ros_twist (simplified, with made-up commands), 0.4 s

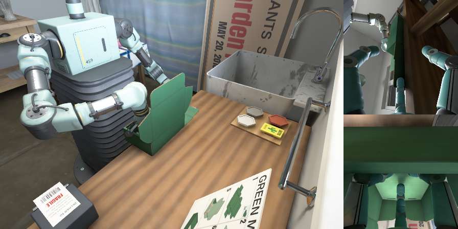R 482 -55 791, 1 27 -96, -87 47 13, 34, tips 0 -25 146, 21 13 146, -22 13 147. L 386 210 725, 26 -91 32, 38 -20 -90, 91, tips 0 54 147, 46 -27 146, -46 -27 147. Base. Camera 931 -494 1362, -49 63 -60, 79 61 0

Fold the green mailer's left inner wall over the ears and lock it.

right_twist: {linear: {x: 0.000, y: 0.000, z: 0.000}, angular: {x: 0.00, y: 0.00, z: 0.00}}
right_gripper: {position: 0.044}
right_thumb: {thumb_x: 0.000, thumb_y: 0.000, thumb_z: 0.000}
right_index: {index_x: 0.003, index_y: 0.000, index_z: 0.002}
right_middle: {middle_x: 0.000, middle_y: 0.000, middle_z: 0.000}
left_twist: {linear: {x: 0.001, y: -0.051, z: 0.180}, angular: {x: 0.49, y: 0.31, z: -0.04}}
left_gripper: {position: 0.092}
left_thumb: {thumb_x: 0.000, thumb_y: 0.000, thumb_z: 0.000}
left_index: {index_x: 0.000, index_y: 0.000, index_z: 0.000}
left_middle: {middle_x: 0.000, middle_y: 0.000, middle_z: 0.000}
cmd_vel: {linear: {x: 0.000, y: 0.000}, angular: {z: 0.000}}
